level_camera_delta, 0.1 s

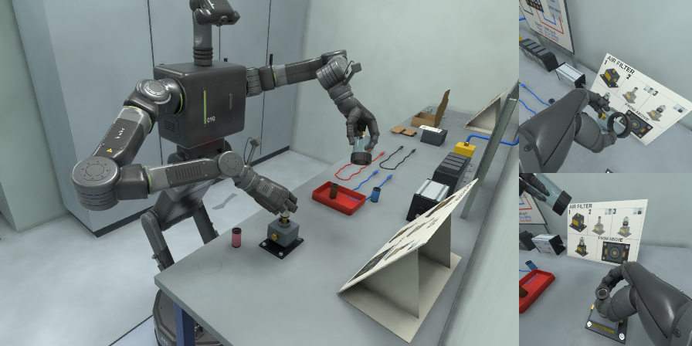R 107 504 799, 43 75 51, 77 -1 -63, 21, tips 15 28 124, 23 64 125, 6 65 125, -10 43 56, -22 42 51. L 309 325 858, -9 74 -66, -96 -25 -15, 40, tips 15 -20 124, 24 -77 125, 6 -73 125, -10 -43 56, -22 -42 51. Base. Camera 1516, 3 46 89, 100 -6 0

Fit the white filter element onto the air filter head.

R500506500499500500485t501523492i498488496m499488495r500500500l501499501 L500500500500500500485t503467489i498521495m500513496r500501500l500500500 B500500500
